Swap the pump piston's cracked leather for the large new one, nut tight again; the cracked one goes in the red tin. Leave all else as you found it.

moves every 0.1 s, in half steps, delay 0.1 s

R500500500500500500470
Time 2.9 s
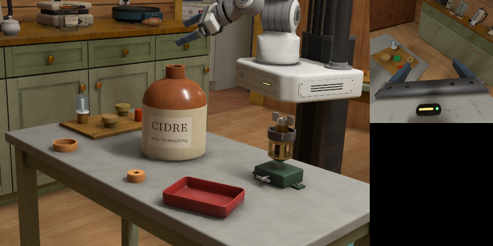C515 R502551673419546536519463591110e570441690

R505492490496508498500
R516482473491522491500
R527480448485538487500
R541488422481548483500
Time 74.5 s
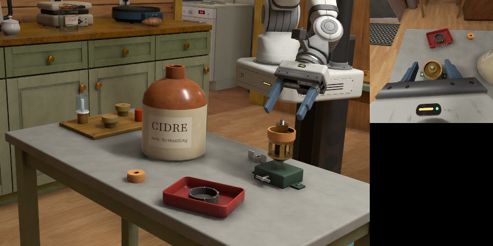C515 R559577542454569444422499563073e584470641

R489488543528506476500
R486516557530506474500
R482538567530506474500
R481556575530506474500
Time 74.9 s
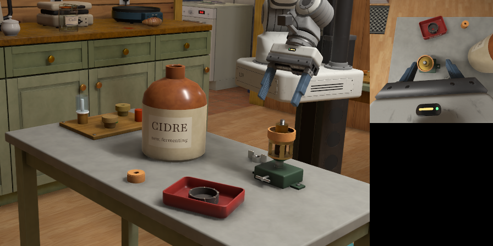C515 R557574550465584460425500566074e580465647

R481568577530506474500
R481576573530506474500
R486582565530504474500
R491584552528504474500
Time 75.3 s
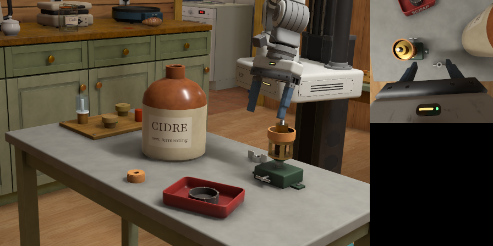C515 R553587565480596480428500569074e574467646

R493582540526506474500
R496566524519506479500
R501548512513502487500
R502524504506500494500
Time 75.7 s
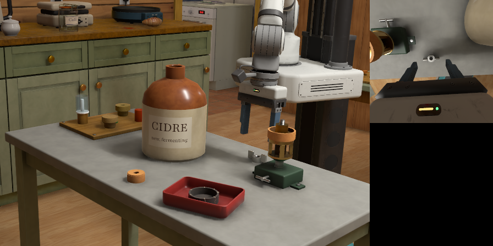C515 R551603574497600497430500572074e566476639

hold
hold
hold
hold
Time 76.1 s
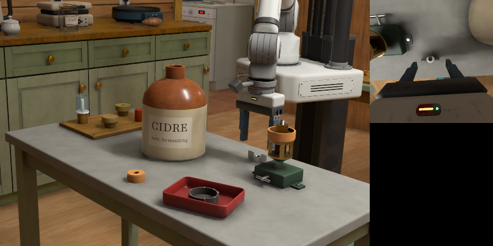C515 R551606574500600500430500572074e565479637

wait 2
R504524500
R506546498500500500493
R506552498
R502536498
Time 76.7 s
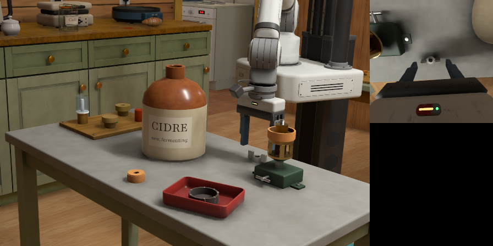C515 R552611574500600500430500572074e565481635

R500518500
hold
hold
R500500500500502500483
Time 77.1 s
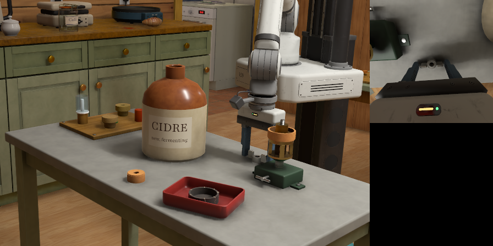C515 R552616574500600500430500572067e565485633

hold
hold
hold
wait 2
R500490500
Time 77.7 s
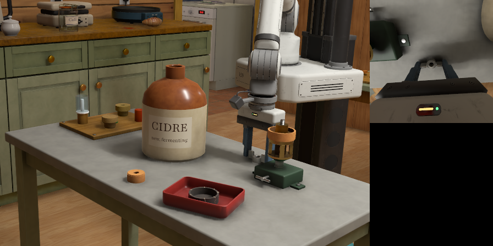C515 R552616574500600500431500572056e565485633

R500478500
R500462500
R502450498
R502428492
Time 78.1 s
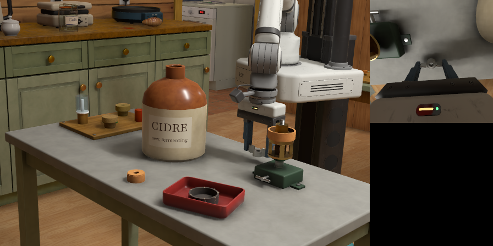C515 R552611574500600500431500572056e565482634

R505410484
R508398470
R511400459
R513406445
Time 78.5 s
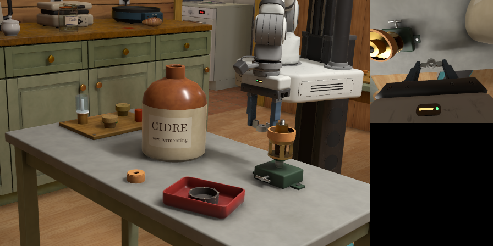C515 R553592569500600500431500572056e568474640

R516414435
R521424425
R521436417
R521468417
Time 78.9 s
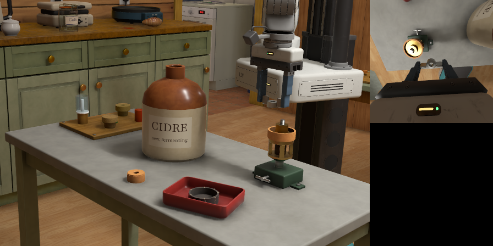C515 R556577557500600500431500572056e570474639

R519498425
R511524453
R505532478
R502522496
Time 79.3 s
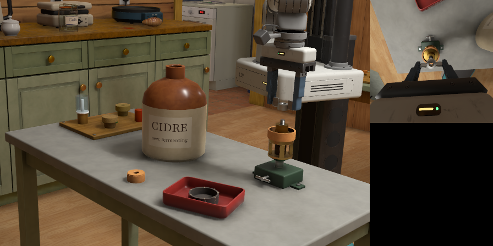C515 R560576543500600500431500572056e572486631

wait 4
R500500500
hold
hold
R498504500
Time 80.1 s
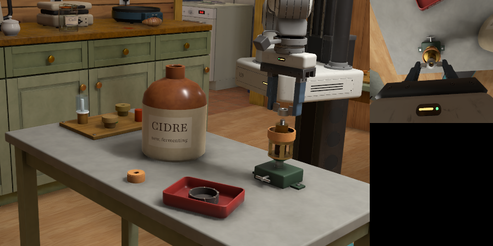C515 R560578542500600500431500572056e572487630

R496510500
R498510500
R500508500
R500508502
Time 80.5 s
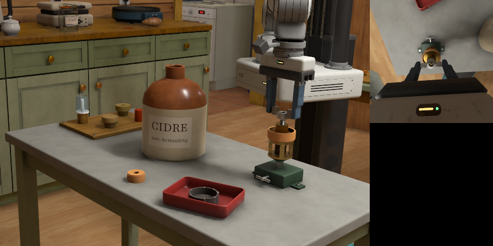C515 R560579542500600500431500572056e572488630

R500512502
R500508500
hold
hold
R498504500500546500500
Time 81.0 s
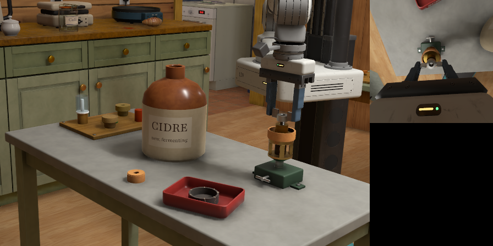C515 R560581542500600500431500572056e572489629

R498504500500592500500
R498502498500614500500
R496498498500616500500
R496498500498616502500
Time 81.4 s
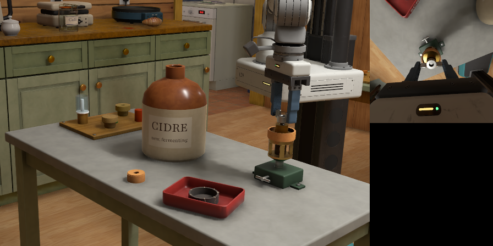C515 R560581543500600500465500594056e571489629

R496498500498616502500
R496498500500618502500
R496498500500618502500
R498498500498618502500
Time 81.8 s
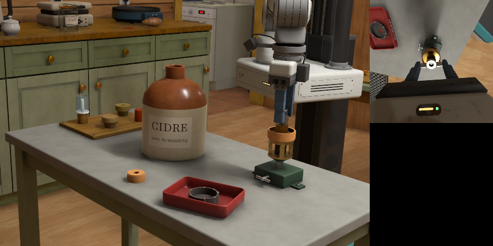C515 R560582542500600501553499585056e571489629

R498498500498610502500
R498492500500572502500
R498488500
hold
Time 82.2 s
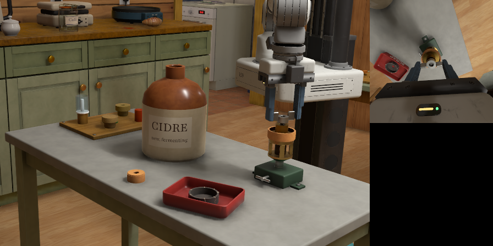C515 R560582542501600501596499529056e571489629

hold
R498490500
R498494500500500502516
hold
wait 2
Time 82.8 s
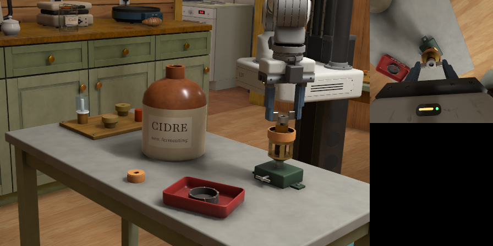C515 R560581542501600500596499527060e571489629

R500500502
hold
hold
hold
R507496484
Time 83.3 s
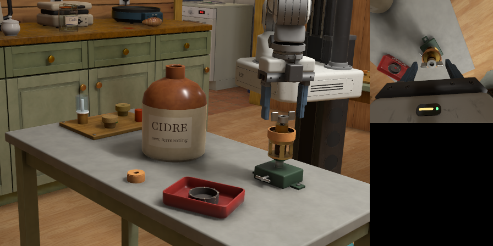C515 R560581542500600500596500527072e571489629

R514492469
R524494465
R530494476
R530494494
